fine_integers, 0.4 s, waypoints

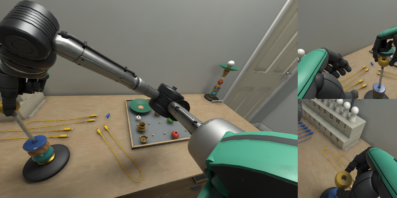R 527 41 274, 0 41 -91, 100 0 0, 21, tips 15 21 124, 15 69 125, 6 45 64, -10 43 57, -21 41 52. L 563 210 326, -22 -57 -79, -73 63 -26, 39, tips 15 -20 124, 21 -74 125, 4 -74 125, -12 -75 122, -28 -77 109. Base. Head -41 24. Camera 172 -60 476, 58 -60 -55, -64 -76 15
52714,4102,27388,-19877,-19965,-4238,2063,1527,2127,12430,1515,6919,12542,638,4461,6418,-976,4259,5740,-2139,4080,5231,56342,20951,32575,9881,-24220,6589,3923,1466,-1996,12420,2095,-7397,12538,409,-7442,12486,-1239,-7503,12168,-2750,-7669,10932,0,0,0,-7138,4181

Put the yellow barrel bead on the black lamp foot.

52796,4040,26272,-19773,-20046,-4255,549,1591,2745,12329,1598,6268,12417,639,4460,6428,-982,4265,5727,-2178,4103,5189,56320,20934,32587,9918,-24211,6587,3914,1478,-1964,12425,2092,-7320,12510,408,-7423,12471,-1241,-7465,12166,-2745,-7653,10932,27,-43,8,-7130,4179
